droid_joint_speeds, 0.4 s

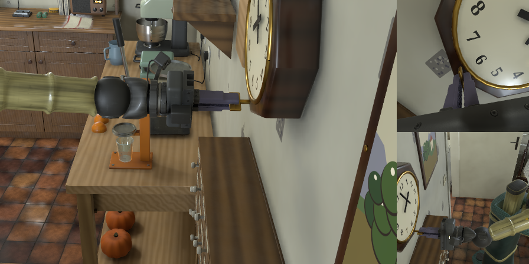R joints 51 47 -61 79 -77 26 -125, -39 -703 1553, -72 -70 -1, -29 29 91, 6. Torso joints 936. Camera -528 -45 1937, 57 -66 -48, -74 -67 5

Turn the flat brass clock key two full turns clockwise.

[-0.11, 0.19, -0.37, 0.00, 0.46, -0.25, 1.88, 1.00, 0.003]
